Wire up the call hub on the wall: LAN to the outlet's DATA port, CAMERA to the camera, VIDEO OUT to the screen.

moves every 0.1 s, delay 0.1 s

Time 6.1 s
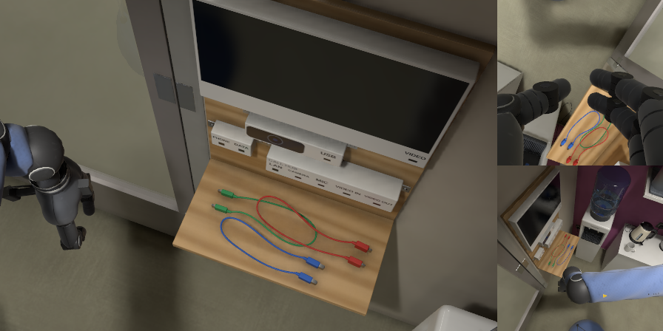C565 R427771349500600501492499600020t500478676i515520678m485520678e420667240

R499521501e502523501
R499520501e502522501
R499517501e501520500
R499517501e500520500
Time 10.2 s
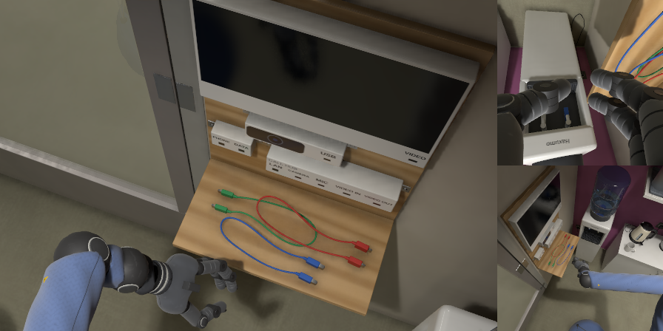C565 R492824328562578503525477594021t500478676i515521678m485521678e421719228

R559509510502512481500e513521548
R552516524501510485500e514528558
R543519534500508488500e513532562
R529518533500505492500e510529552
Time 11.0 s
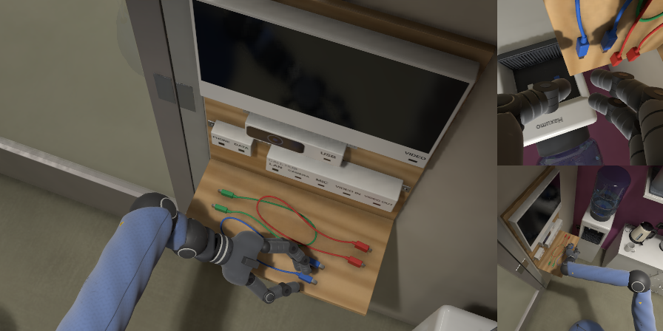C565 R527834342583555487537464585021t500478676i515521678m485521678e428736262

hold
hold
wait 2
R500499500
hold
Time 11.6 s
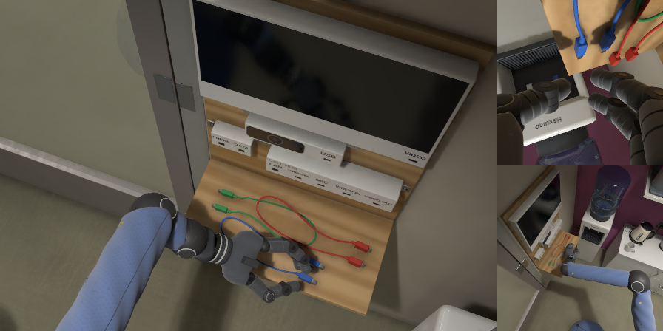C565 R527834342583554488537463586021t500478676i515521678m485521678e429736262

hold
hold
R499499502500498500500
R500501504500496500500
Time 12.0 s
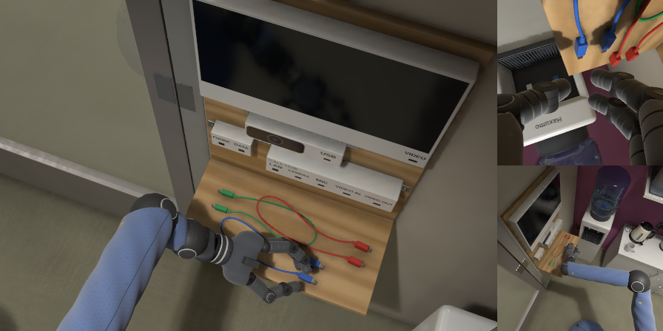C565 R527834342583554488536463586021t500478676i515521678m485521678e429736262

R500503506500495500500
R500505507500494500500
R499504506500495500500
R499503505500497500500
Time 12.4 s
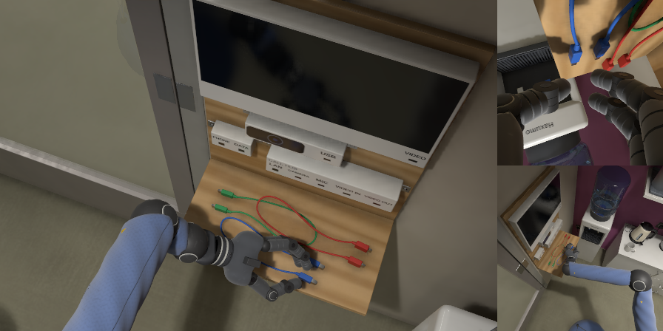C565 R528836345584554494529464588021t500478676i515521678m485521678e430737259

hold
hold
hold
R503503501
R506508501
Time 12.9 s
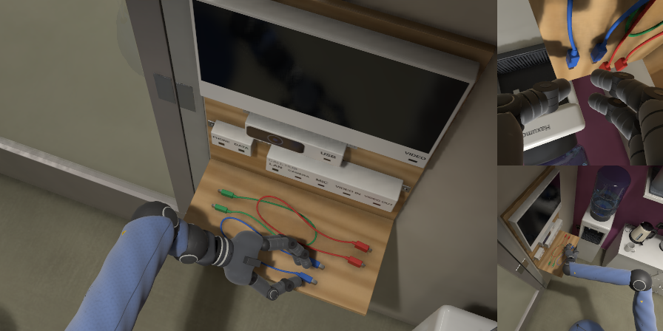C565 R528837345584554495529464589021t500478676i515521678m485521678e430737259

R508510500
R507509500e504508503
R503509501
R500510501
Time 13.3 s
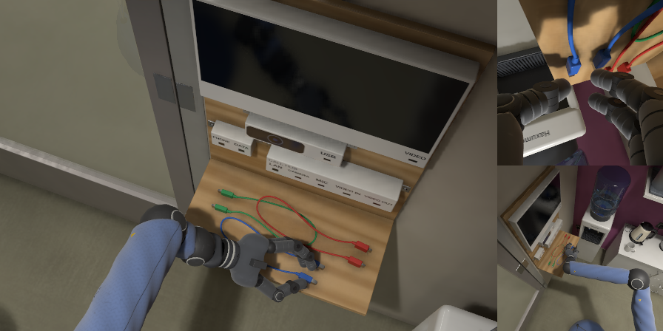C565 R531841345584554495529464589021t500478676i515521678m485521678e432740260

R499510501t500502499i500498499m500498499
R499508500t500501500i500499500m500499500
R499504500t500503499i500498499m500498499
R499502501t500504499i500496499m500496499
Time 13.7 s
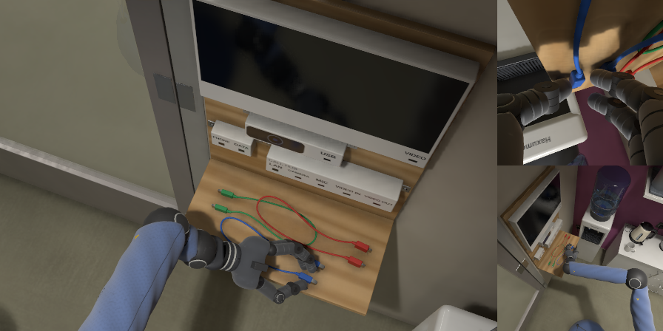C565 R531845345584554495529464589017t500480675i515520678m485520678e433743261

Rt500507498i500493498m500493498
Rt500508498i500493498m500493498
Rt500513495i500489496m500489496
Rt500516492i500485494m500487495
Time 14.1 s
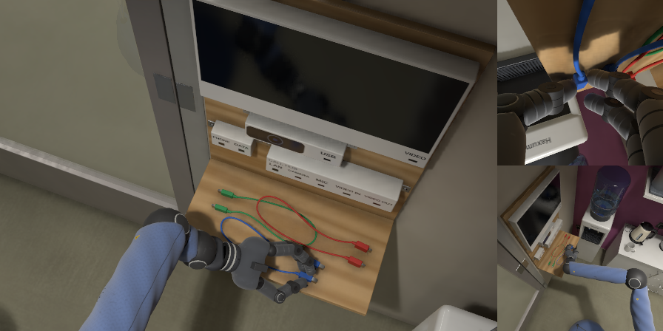C565 R532846345584554495529464589006t500487674i515516676m485514676e434743261

Rt500513493i500485494
Rt500512495i500482494m500492498
hold
Ri500481493
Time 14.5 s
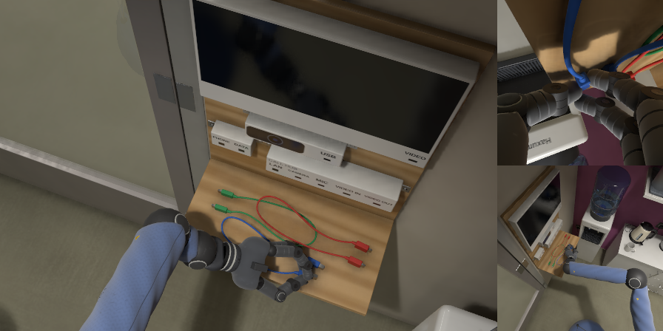C565 R532846345584554495529463589000t500491672i515516676m485504672e434743261

Rt500513494i500480492m500495498
hold
hold
hold
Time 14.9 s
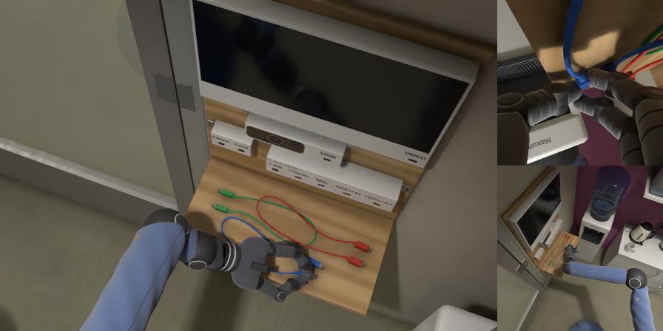C565 R531846345584554495529463588000t500491673i515516677m485503673e434743261

hold
hold
hold
hold
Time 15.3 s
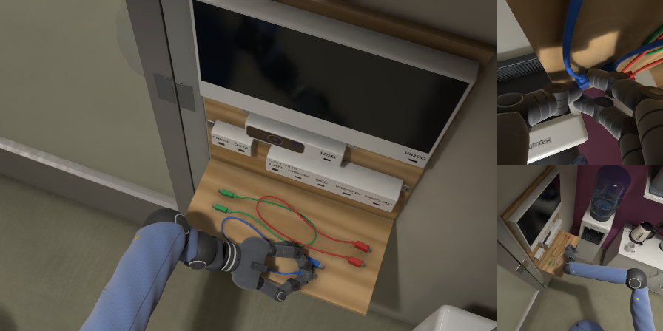C565 R531846345584554495529463588000t500491673i515516677m485503673e434743261

hold
hold
Rt500513494i500479491m500495498
hold
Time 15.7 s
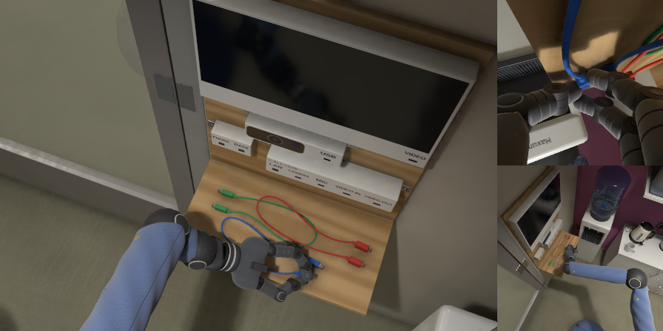C565 R531846345584554495529463588000t500491673i515516677m485503673e434743261

hold
R499496501
R499491501
R499484500t500511496i500480492m500497499
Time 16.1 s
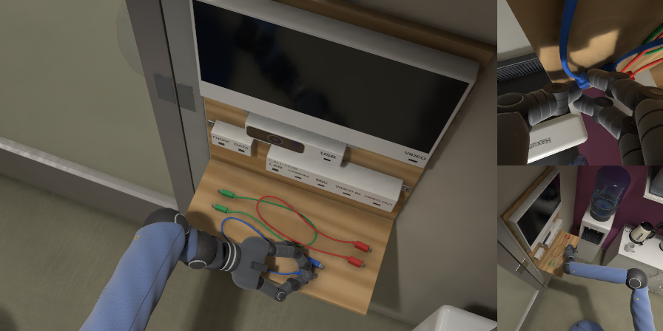C565 R531845346584554495529463589000t500491673i515516677m485503673e433742260

R499480501498499499500t500506498i500484494m500501500e495491499
R499481503491493498500t500501500i500488496m500504502e491488503
R498484506483487496500m500504502e496495500
R497484508477482495500t500504499i500487495m500502501e499497496
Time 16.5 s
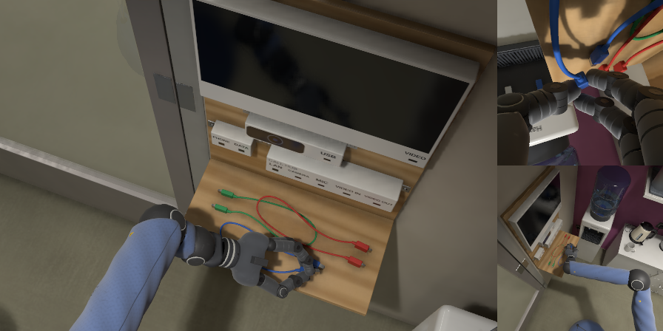C565 R531838346585552497521471593000t500489674i515515677m485505674e431738260

R497483509474478494500t500508497i500487495m500499500
R495482511473476493500t500511495i500486494m500496498e497491490
R492482512472475493500t500513494i500484493m500495497e498492485
R491484513474475493500t500515493i500482492m500494497e493486486
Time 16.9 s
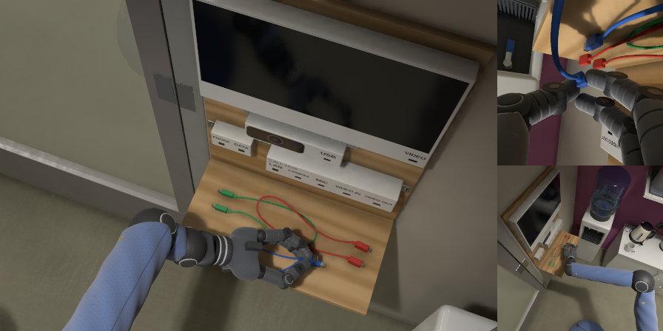C565 R530830351589544508484515598000t500489674i515514677m485504674e428733256

R488483516475474492500t500516492i500480491m500494497e486478489
R484483518476473492500e484476489
R481483519476472491500t500516493i500478491m500494498e485478484
R478483520478472489500e496489473
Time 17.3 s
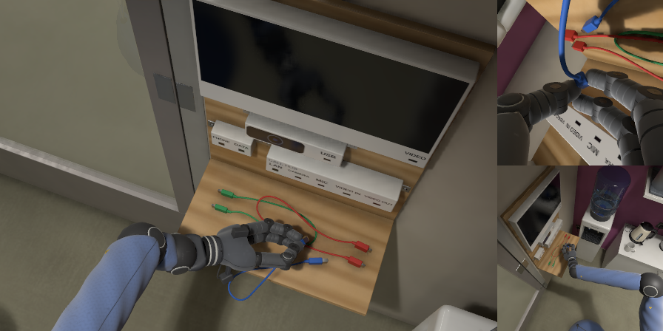C565 R525824358588540525457547577000t500490674i515515677m485502673e423725253

R475482521480473488500e500493470
R472478522483474484500t500517492i500477489e503496467
R468473522486474480500e500494470
R473477517491480483500e503499473
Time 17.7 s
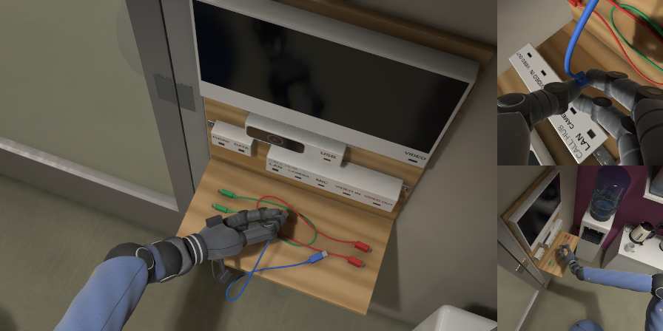C565 R513815368582531547448576540000t500490674i515515678m485502673e420720243

R481482512495487488500e509507476
R492491506498493494500e511510482
R497497503500497498500
Rt500515493i500477490
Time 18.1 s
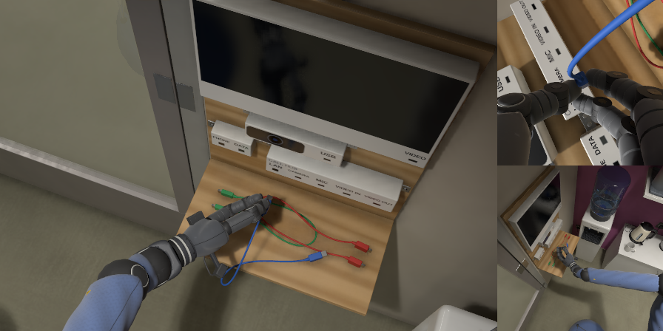C565 R507809372578523558455585526000t500490674i515515678m485502673e421720234

R498499501t500510496i500481492m500499500
Rt500504499i500486495m500503502
hold
R500499502501499500500i500486494
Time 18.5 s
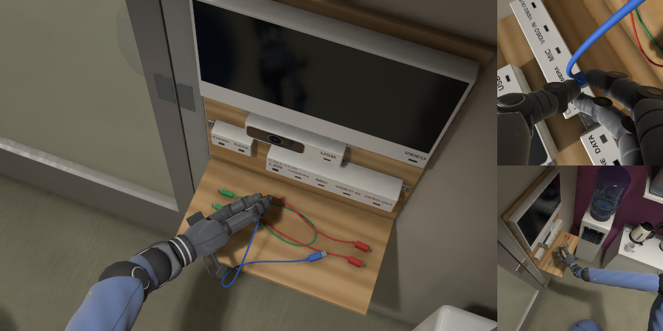C565 R507809372578523559455585526000t500489675i515515678m485503674e422720234

R501498509503498499500
R503497516505496499500
R503498520506495499500e519522497
R503498519506496498500t500508497i500486494m500499500e524529491
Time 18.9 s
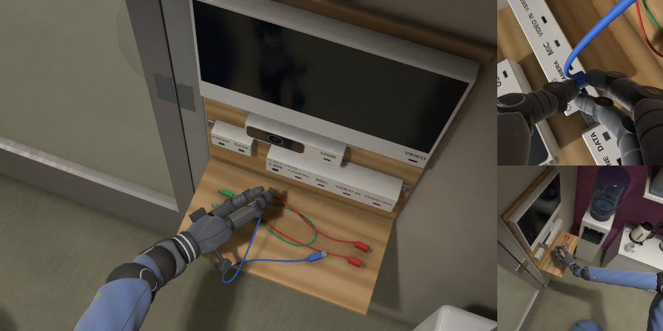C565 R508809378575518563455584529000t500488676i515514678m485504675e426725233

R502498515505497498500t500510495i500484493m500498498e520525493
R501497510504497499500t500512494i500482492m500496498
R500497506t500511495i500483492m500497498
Rt500505498i500486494m500502501
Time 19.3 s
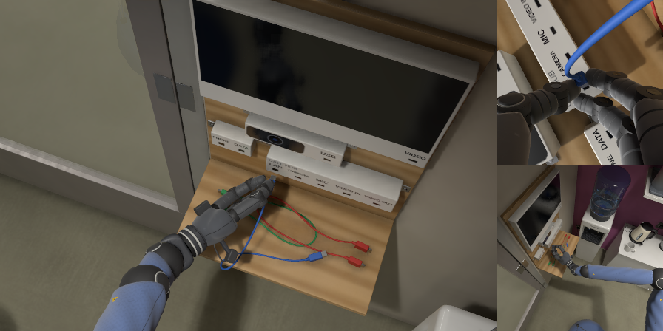C565 R509808382573514567455583532000t500489675i515515678m485503674e431731231

hold
hold
R499499504502500500500
R500499507503500501500
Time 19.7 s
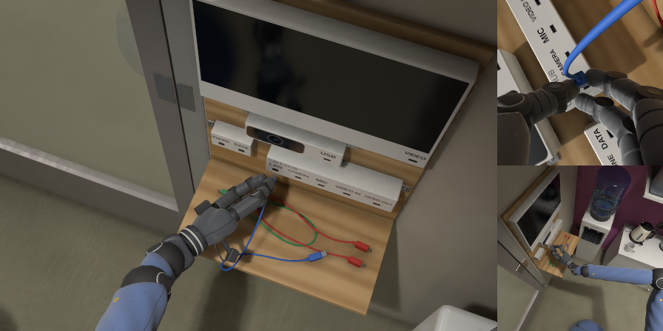C565 R509808383573513567455583533000t500488676i515514678m485504675e432732232

R501499508503500501500
R501499506
R500499506500500500500
R500498506
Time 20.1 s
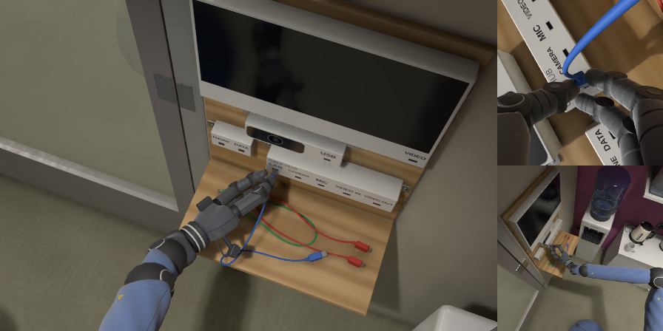C565 R510808385573512567454581535000t500488676i515514678m485505675e433734233

hold
R500499503t500507498i500487495
Rt500509496i500486494m500498499
Rt500512495i500484493m500496498
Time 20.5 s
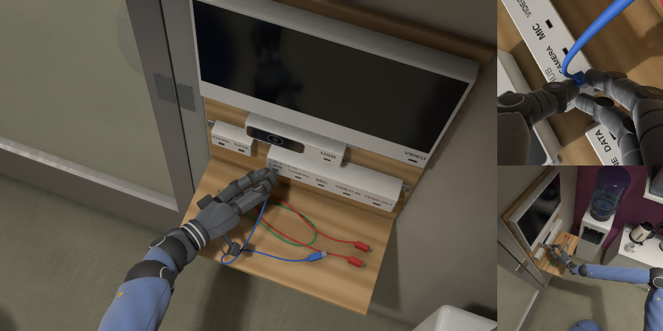C565 R510808386573512567454581535000t500488676i515514678m485505675e433734233

Rt500514494i500482492m500495498
R500499503t500516493i500479491m500493497
R500499505t500518491i500477490m500493496
R501499508t500518491
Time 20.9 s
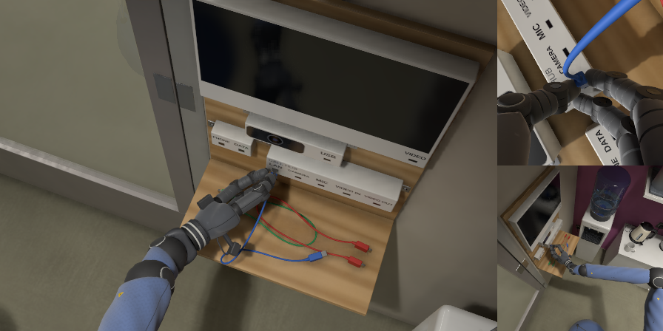C565 R511808386573512567454581535000t500489675i515514678m485501674e433734234

R502499510m500494497e501503509
R503499511e501503510
R502499511
R502498510
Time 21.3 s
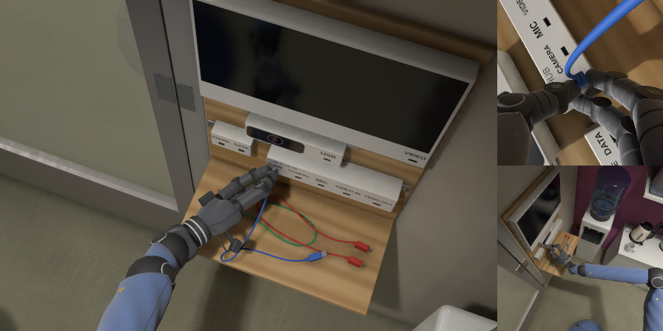C565 R511808387573513567454581535000t500490675i515514678m485501673e433734236

R503499511t500519490i500480492
R503499510
hold
hold
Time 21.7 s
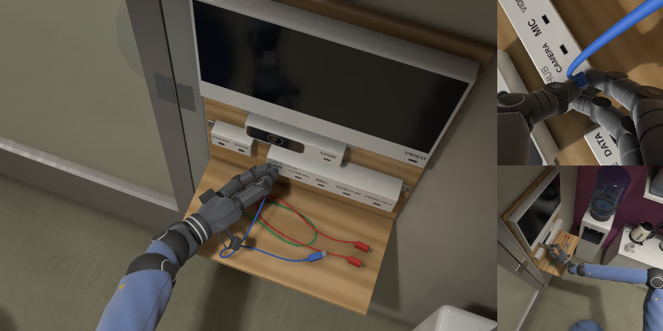C565 R511808388573513567454581535000t500490674i515515678m485501673e433735237

R499499502
hold
hold
hold
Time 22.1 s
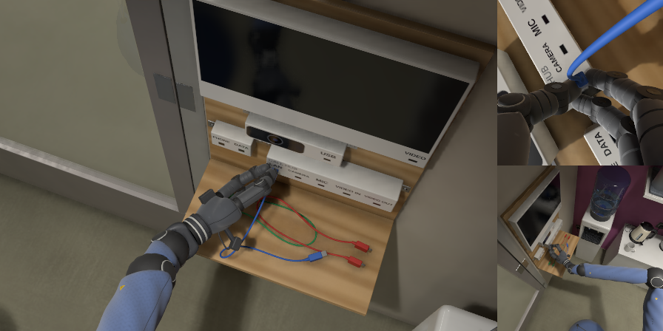C565 R511808388573512567454581535000t500490674i515515678m485501673e433735236

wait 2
R499499501
R499499500
R499499499
R498499498t500516492i500481492m500496498
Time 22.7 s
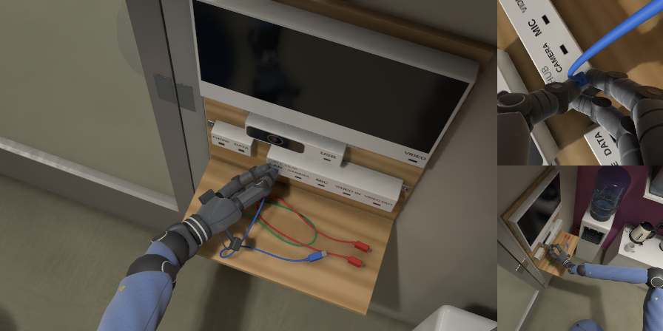C565 R511808388573512567454581535000t500490674i515515678m485501673e433735236

Rt500512495i500484494m500499500
hold
Rt500515493i500482493m500497499
Rt500517491i500480491m500495497
Rt500513493i500484493
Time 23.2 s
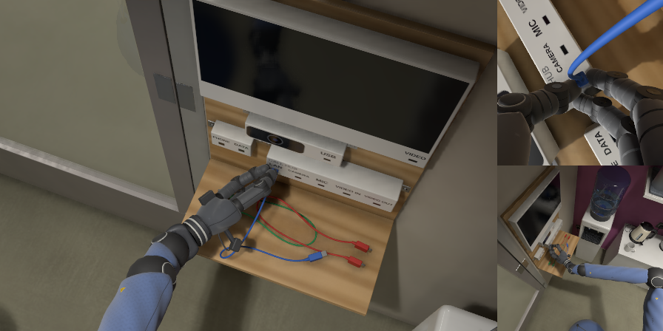C565 R511808388573512567454581535000t500490675i515516679m485501673e433735235

R498499500t500504498i500494498m500499499
R499499501t500499500i500501500m500501501
Rt500498500i500502500m500503501
Rt500496500i500503500m500504501
Rt500496500i500504499m500505500
Rt500491501i500506499m500512502
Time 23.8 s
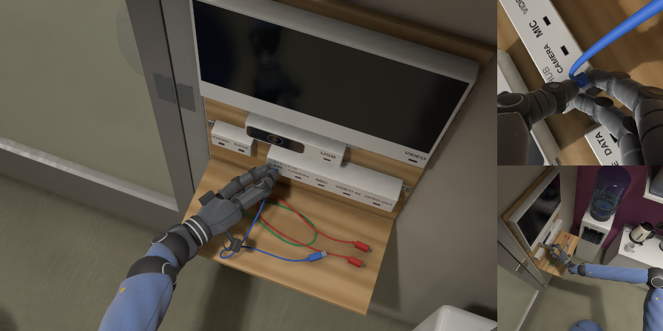C565 R511808388573512567454581535002t500487675i515519679m485504674e433735235

Ri500503499m500513503
Ri500501500m500512503
R498499501i500498500m500512504
R497499501m500512504
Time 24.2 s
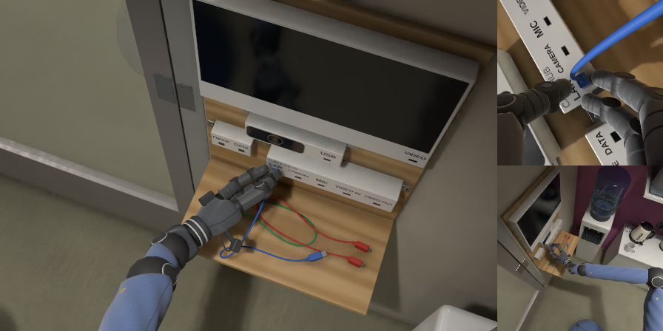C565 R511808387573512567454581535017t500479676i515522678m485514676e433735235

R495499501m500512504
R491498500m500509503
R486498498t500499500m500502500e498496498
R480497495m500497499e496494496
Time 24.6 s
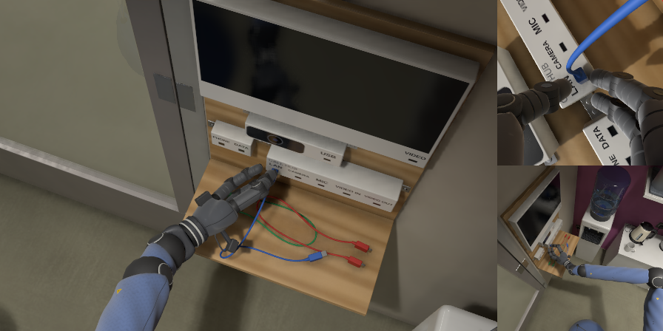C565 R509808387573512568454581535022t500479676i515521678m485526680e433735234

R476494491501501501500m500495499e496494492
R480482483507505505500m500496499e498496482
R489467475513510510500e500499473
R500464467519514516500e505507468
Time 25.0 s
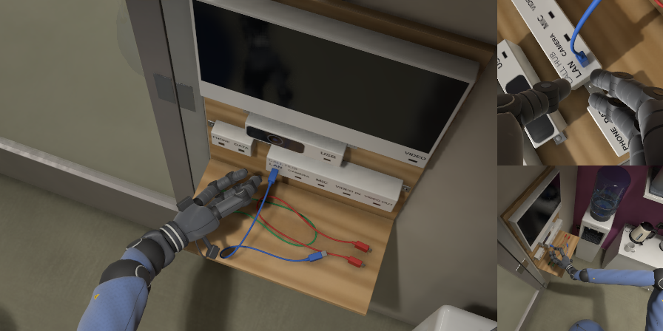C565 R500800379576511563451574546020t500478676i515520678m485521678e431731226

R511469463523516520500e510515470
R525485464524517522500e516525476
R536502468524517523500e521533483
R544519473523517523500e524540490
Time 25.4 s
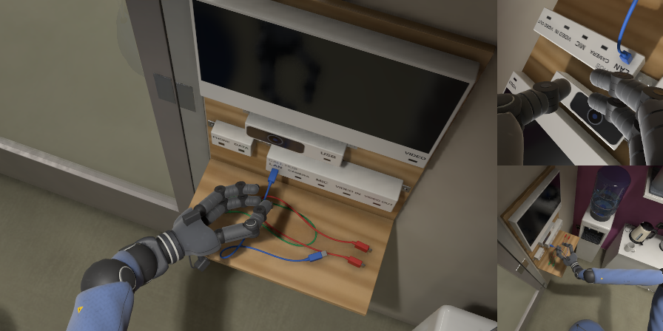C565 R510794363585518550447535578020t500478676i515520678m485521678e437740215

R546530477522516523500e524543494
R543541483520515524500e523545499
R537548487519515524500e522545504
R526554492518515525500e521546509
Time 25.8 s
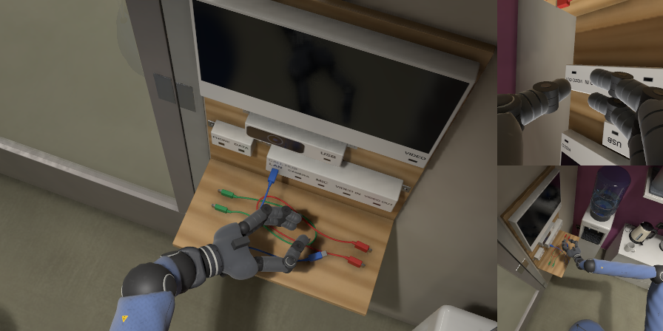C565 R529811355586535538462491592020t500478676i515520678m485521678e446758214

R515554496516515526500e518543512
R505544499512512521500e513534511
R499529501508508514500
R497513501504504507500
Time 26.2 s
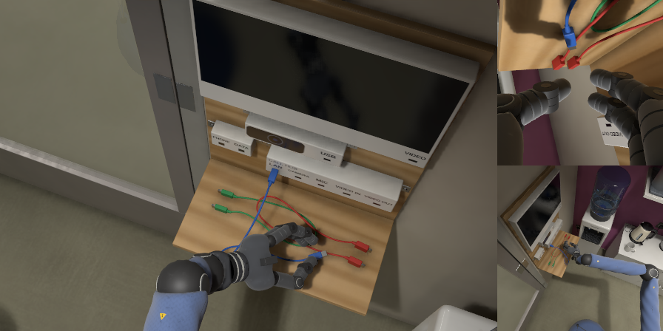C565 R533830353579552533484466593020t500478676i515520678m485521678e451770217

hold
hold
hold
R501503498501504499500t500502500i500498500m500498500
R503507495503508497500i500497499m500498499
